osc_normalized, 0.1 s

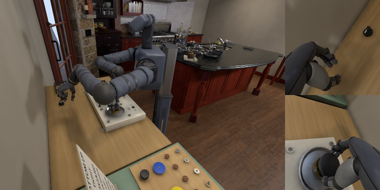R 271 215 103, 0 0 -100, 37 93 0, 55, tips 15 12 125, 24 82 125, 6 82 125, -10 42 56, -22 42 51. L 553 179 141, 0 0 -100, -100 6 0, 26, tips 15 -27 124, 23 -68 126, 6 -67 125, -10 -40 66, -22 -39 60. Base. Camera 224 1011 645, -14 -85 -50, -99 13 5

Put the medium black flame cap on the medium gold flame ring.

[-0.001, -0.003, -0.009, 0.000, 0.000, 0.000, 0.16, 0.000, 0.000, 0.000, 0.000, 0.000, 0.000, 0.000, 0.000, 0.000, 0.000, 0.000, 0.000, 0.000, 0.000, 0.000, 0.000, 0.000, 0.000, 0.000, 0.000, 0.000, 0.46, 0.000, 0.000, 0.000, 0.000, 0.000, 0.000, 0.000, 0.000, 0.000, 0.000, 0.000, 0.000, 0.000, 0.000, 0.000, 0.000, 0.000, 0.000]
